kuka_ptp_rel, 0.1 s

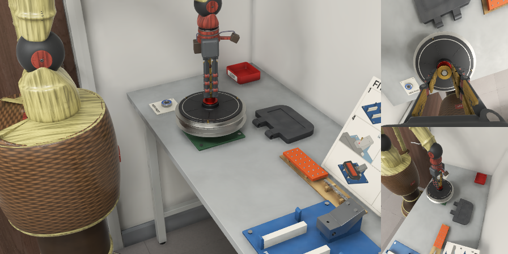R joints -5 6 34 102 0 38 -168, 519 43 169, -1 0 -100, -14 -99 0, 40. Torso joints 269. Base. Camera 192 -1284 874, 16 83 -53, 97 -22 -5

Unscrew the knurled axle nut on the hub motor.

PTP_REL {A1 0.01, A2 -0.04, A3 0.01, A4 0.03, A5 0.03, A6 -0.03, A7 -0.22}
GRIP(50.1)
